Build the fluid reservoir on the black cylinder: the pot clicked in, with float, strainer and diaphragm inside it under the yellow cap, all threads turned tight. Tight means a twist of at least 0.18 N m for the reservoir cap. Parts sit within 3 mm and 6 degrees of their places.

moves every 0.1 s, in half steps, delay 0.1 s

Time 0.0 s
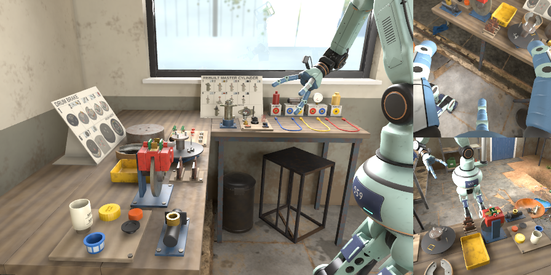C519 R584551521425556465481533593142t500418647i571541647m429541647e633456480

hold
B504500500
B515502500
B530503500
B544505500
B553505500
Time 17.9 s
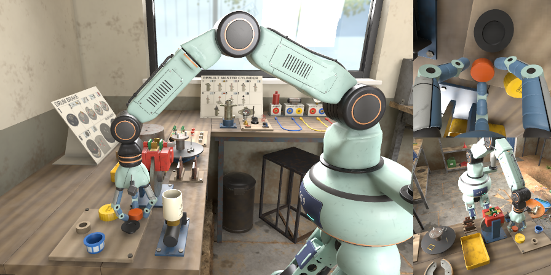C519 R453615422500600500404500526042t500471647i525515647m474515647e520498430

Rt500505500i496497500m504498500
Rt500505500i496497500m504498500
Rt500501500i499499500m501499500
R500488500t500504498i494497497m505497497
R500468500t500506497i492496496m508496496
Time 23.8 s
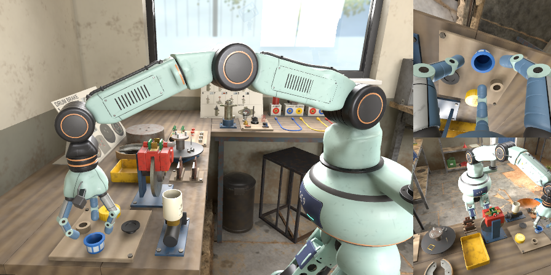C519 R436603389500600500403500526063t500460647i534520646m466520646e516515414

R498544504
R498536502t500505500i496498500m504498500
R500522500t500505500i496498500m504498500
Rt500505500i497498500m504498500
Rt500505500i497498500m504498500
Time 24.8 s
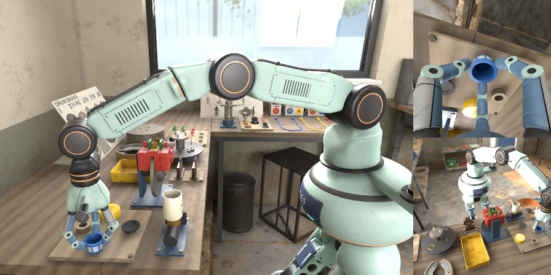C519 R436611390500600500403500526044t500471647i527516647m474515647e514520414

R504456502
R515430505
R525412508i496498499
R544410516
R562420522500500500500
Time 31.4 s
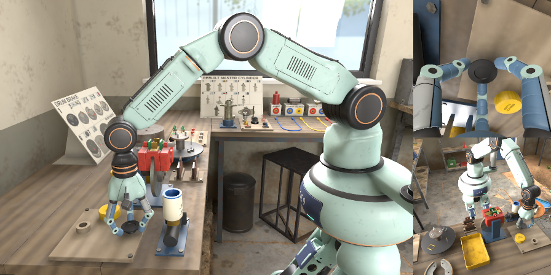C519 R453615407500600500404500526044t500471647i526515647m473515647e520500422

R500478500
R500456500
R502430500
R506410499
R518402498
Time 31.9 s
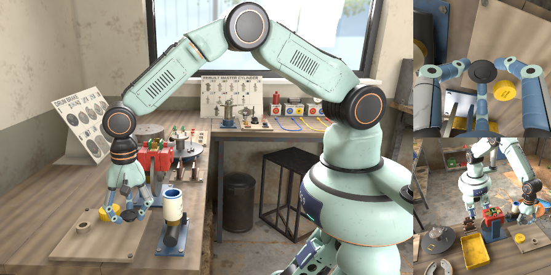C519 R454600407500600500403500526043t500471646i526515646m474515646e525491423

R536408499
R560422498
R580444498
R590468497
R588486496
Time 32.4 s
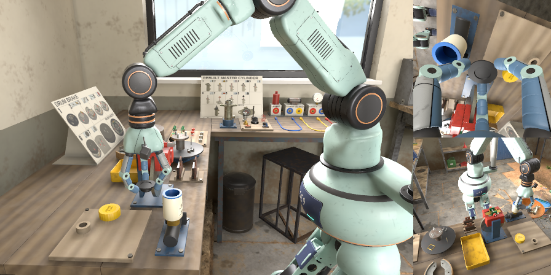C519 R468583406500600500404500526043t500471646i526515646m474515646e537476425

R568498497
R546502500
R522502500
hold
hold
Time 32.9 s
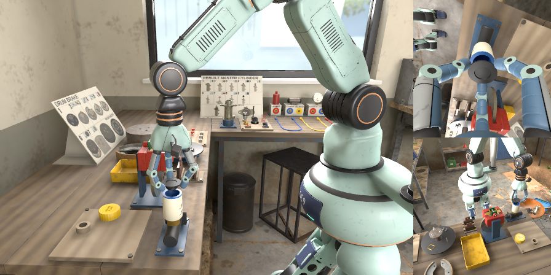C519 R482583406500600500404500526043t500471646i525515646m474515646e547467426

hold
R498510500
R498518498
R498520498
R500518500
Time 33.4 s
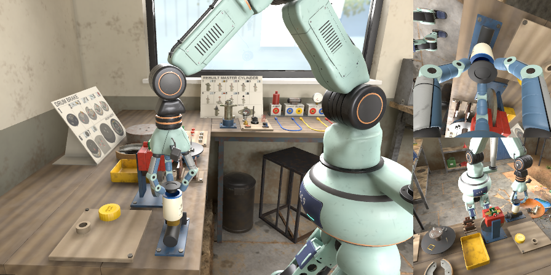C519 R481585405500600500404500526043t500471646i525515646m474515646e546468425

R502516500
R500514500
hold
Rt500502499i498498499m502498499
Rt500501500i499499500m501499500
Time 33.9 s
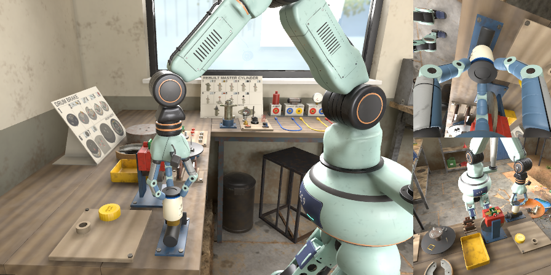C519 R481588405500600500404500526043t500471646i525515646m474515646e544470425

Rt500499500i501501500m499501500
Rt500497500i503502500m497502500
Rt500495500i505503500m495503500
Rt500491500i507504500m492504500
Rm495503500
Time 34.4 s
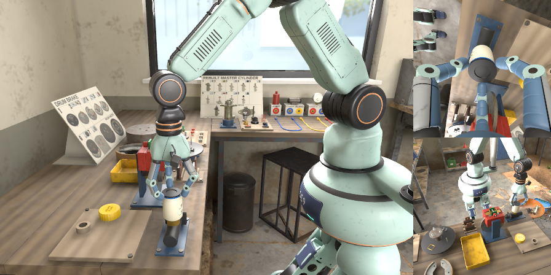C519 R481588405500600500404500526054t500465647i530518646m469518646e544470425

Ri504502500m497502500
hold
hold
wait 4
R500482500t500494500i505503500m495503500
R496464502500498500500
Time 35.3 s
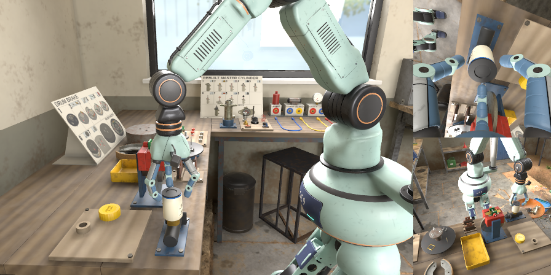C519 R481587405500600500404500526065t500459646i535520646m465520646e545469425

R483462508500488502500
R465474515500478500500
R446488521500466500500
R432498527500458500500
R427504531500452500500
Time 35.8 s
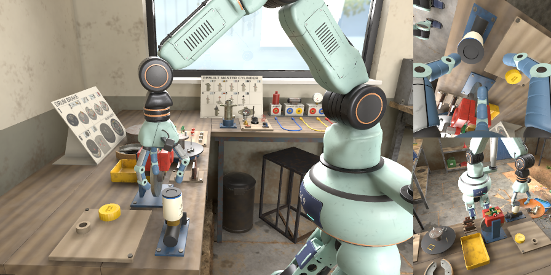C519 R470581410500600500400500502073t500455646i539522646m462522646e541472427

R423508534502450500500
R425512531502448502500
R428514529500448502500
R432516529500448500500
R434522528500448500500
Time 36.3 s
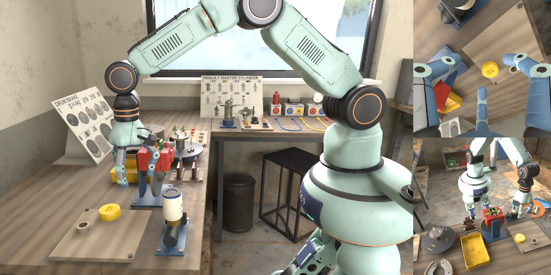C519 R452583417500600500408500460074t500455646i539523646m462522646e531482429

R438528526500448502500
R444532523500448502500
R452540519500446502500
R457548516500448502500
R469554513500452502500
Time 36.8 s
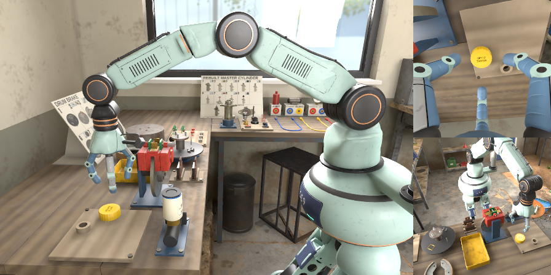C519 R438592424500600500438500422074t500455646i539523646m462522646e519498431

R479554508500456502500
R488548505500466500500
R496534502500480500500
R500518500500490502500
hold
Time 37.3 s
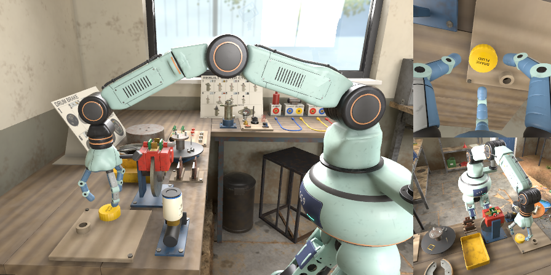C519 R433604426500600500465500406074t500455646i539523646m462522646e514510432

hold
hold
R500514498
R500530498500500498500
R502538498
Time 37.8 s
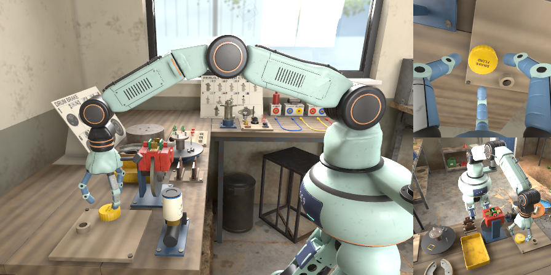C519 R433606425500600500465500406074t500455646i539523646m462522646e514510432

R500540500t500505500i496497500m504498500
R502534500
R500526500t500505500i496498500m504497500
R500514500t500505500i496498500m504497500
Rt500505500i496498500m504498500
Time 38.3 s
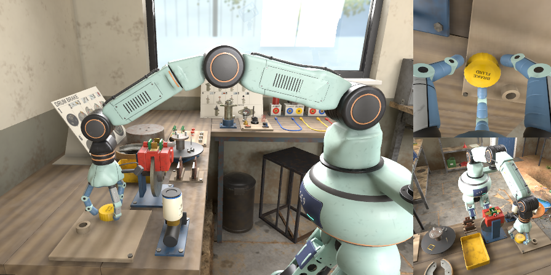C519 R434615425500600500465500406064t500460647i535520647m465520646e512516432

Rt500505500i496498500m504498500
Rt500505500i496498500m504498500
Rt500505500i496498500m504498500
Rt500502499i497498499m503498499
R500496500t500507498i491494497m509494497
R500478500t500512496i484491494m516491494
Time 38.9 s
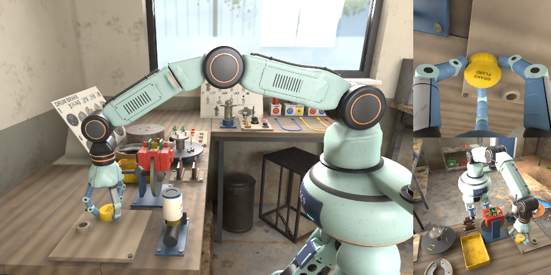C519 R434615425500600500465500406055t500466647i531518647m469518647e512516432

R500454500t500513496i483490494m517491494
R500426500
R500406500
R504400498502496500500i484491495
R508402495502488500500
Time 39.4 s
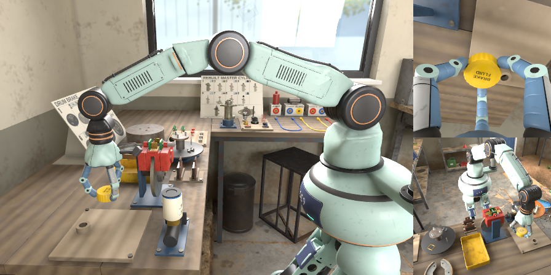C519 R434598425500600500466500406052t500467646i530517646m470517646e515508432

R519420490500474498500
R533444487500462498500
R543470484500452500500
R544484482500446500500
R546492479500444498500
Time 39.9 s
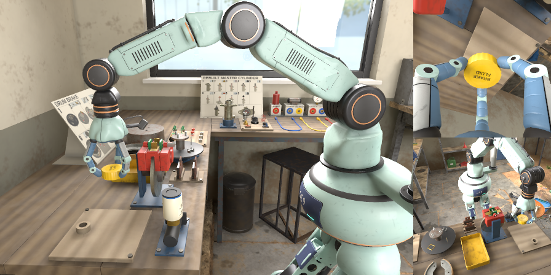C519 R443582421500600500503500400052t500467646i530517646m470517646e524490431

R548498479500444498500
R546502481500444498500
R548502481500442500500
R548502481500444500500
R546500481500444498500
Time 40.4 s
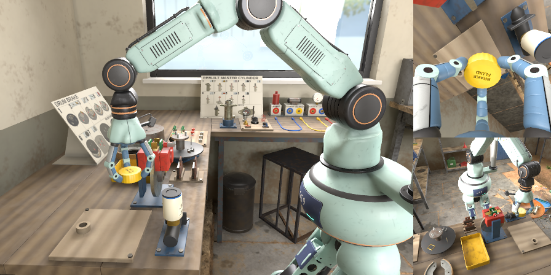C519 R456582416500600500553500415052t500467646i530517646m470517646e532480429

R544500482500446498500
R546502479500444500500
R548502479500444500500
R548500481500444498500
R546500481500444498500
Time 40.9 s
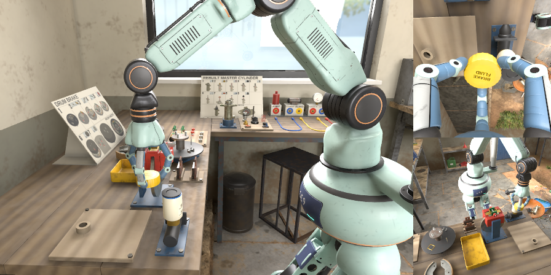C519 R467582411500600500586500448052t500467646i530517646m470517646e538475427

R546500479500444500500
R544500482500448500500
R541502484500454498500
R529502489500464498500
R519500492500474500500
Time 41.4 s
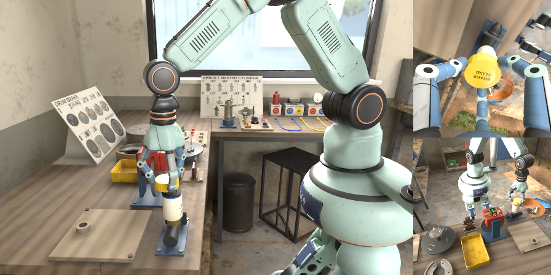C519 R479582406500600501600500497052t500467646i530517646m470517646e546468426

R510500495500488500500
R504500498
Ri483492495
hold
R500502500
R502512502
